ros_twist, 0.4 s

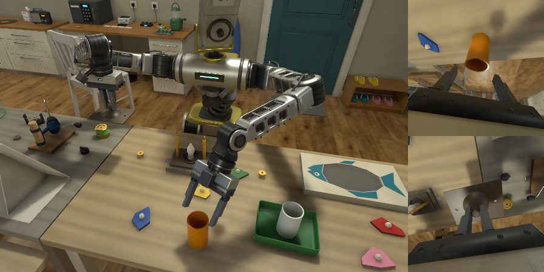R 346 -304 216, 0 0 -100, 1 -100 0, 19. L 638 94 120, 51 -26 -82, 46 89 0, 80. Base. Camera 1050 196 659, -79 -18 -58, -23 97 1

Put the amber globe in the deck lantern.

right_twist: {linear: {x: 0.000, y: 0.000, z: 0.000}, angular: {x: 0.00, y: 0.00, z: 0.00}}
right_gripper: {position: 0.000}
left_twist: {linear: {x: 0.033, y: -0.018, z: -0.109}, angular: {x: 0.00, y: 0.00, z: 0.00}}
left_gripper: {position: 0.075}
cmd_vel: {linear: {x: 0.000, y: 0.000}, angular: {z: 0.000}}
